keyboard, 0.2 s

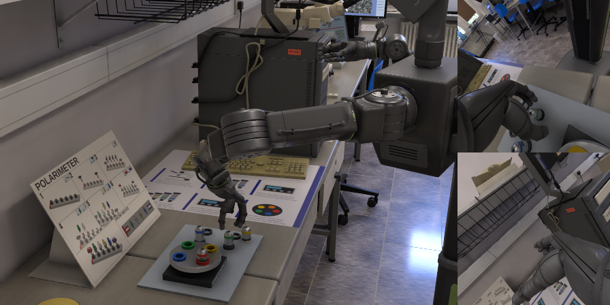R 311 400 1892, -89 15 -42, -42 6 91, 81, tips 13 -10 103, 18 89 104, 3 90 105, -11 90 102, -24 88 86. L 6 770 1467, -14 98 -15, -71 -20 -68, 46, tips 13 -10 104, 20 -68 105, 5 -69 106, -9 -34 54, -18 -32 48. Base. Camera 871, 0 36 93, 100 0 0

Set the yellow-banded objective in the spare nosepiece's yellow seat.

L> d18 f8 w32 q16 x1 ring 0 0 1 little 0 0 1
